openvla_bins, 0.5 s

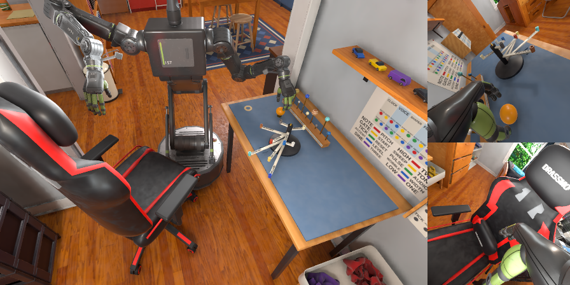R -459 -166 985, 1 67 74, 4 74 -67, 96, tips 15 -12 123, 21 106 124, 4 106 125, -13 107 122, -28 104 102. L 378 -212 1284, 1 68 74, -30 -70 65, 64, tips 15 -7 124, 24 -86 125, 6 -86 125, -10 -40 66, -21 -39 60. Base. Camera 1604, -1 -67 -74

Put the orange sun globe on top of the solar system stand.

128 128 128 128 128 128 255 128 128 128 128 128 128 128 128 128 128 128 128 128 128 128 129 146 147 128 128 128 138 128 124 128 128 131 128 128 130 128 128 128 127 128 127 128 128 128 128
